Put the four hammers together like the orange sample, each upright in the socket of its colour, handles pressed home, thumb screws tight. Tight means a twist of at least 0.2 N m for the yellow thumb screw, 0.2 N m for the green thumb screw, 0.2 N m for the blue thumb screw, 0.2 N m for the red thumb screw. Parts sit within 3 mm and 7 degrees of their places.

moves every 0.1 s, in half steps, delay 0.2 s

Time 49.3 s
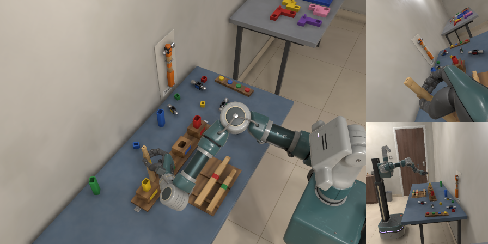C548 R450752438420528553554498584017t515532623i523564624m507564624r490542556l478542551e530705437

R499516502
hold
hold
hold
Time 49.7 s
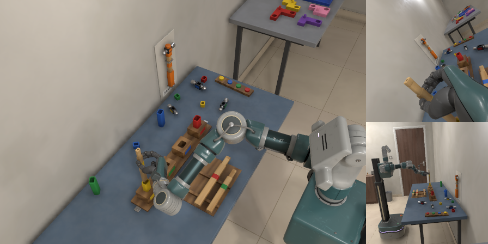C548 R448755438419524553555498584017t515532623i523564624m507564624r490542556l478542551e529711437

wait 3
R502500499
hold
hold
Ri499488497m499488495r500501500
R501500498
R503504497498500501500e501510504
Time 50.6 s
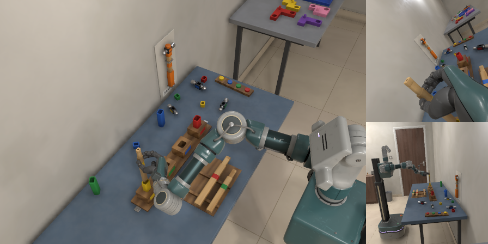C548 R448755439419524553555498584017t515532623i523564624m507564624r490542556l478542551e529711437

R505506496e505518511
R505506496498498501500e503520510
R503504497e502520508
R502504499e502518506
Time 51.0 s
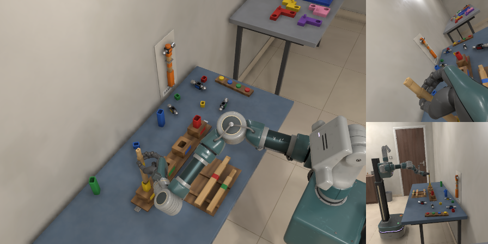C548 R449756438419525553554499584017t515532623i523564625m506564624r490543556l478542550e529714438

R501504502e502518506
R499504502
R498506501
R500506500500500500500
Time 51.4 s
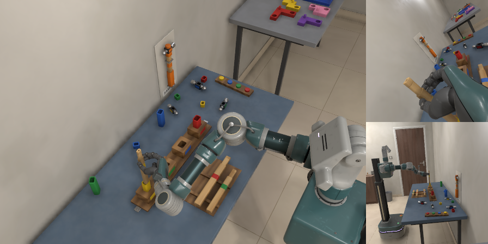C548 R449757439419525552554499584017t515532623i523564625m506564624r490543556l478542550e530717440

R502506499
R502508499e507536510
R502500499500500500500e498500499
Re496482493
